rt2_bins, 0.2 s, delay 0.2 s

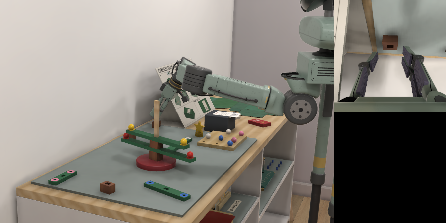R 751 -440 76, 48 -12 -87, 25 97 0, 54. Base. Camera 542 1618 585, 8 -97 -24, -100 -9 2

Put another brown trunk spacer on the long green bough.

0 128 128 119 128 128 127 195 128 128 128
